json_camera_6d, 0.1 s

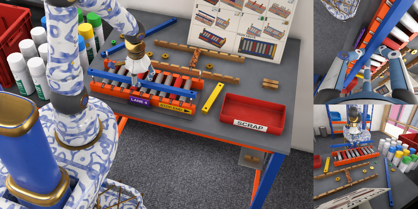R -64 -83 1353, 3 59 80, 32 -77 55, 25, tips 0 -9 146, 20 18 148, -20 18 148. Base. Camera 1077, -1 -66 -75
{"arm": {"position": [-0.064, -0.083, 1.353], "rotation": [-0.948, -0.236, 0.212, 0.315, -0.770, 0.555], "gripper": 0.025, "thumb": [0.000, -0.009, 0.146], "index": [0.020, 0.018, 0.148], "middle": [-0.020, 0.018, 0.148]}, "base": [0.000, 0.000, 0.000]}

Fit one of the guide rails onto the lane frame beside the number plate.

{"arm": {"position": [-0.064, -0.079, 1.357], "rotation": [-0.948, -0.236, 0.212, 0.315, -0.770, 0.555], "gripper": 0.022, "thumb": [0.000, 0.027, 0.115], "index": [0.006, -0.014, 0.135], "middle": [-0.006, -0.014, 0.135]}, "base": [0.000, 0.000, 0.000]}
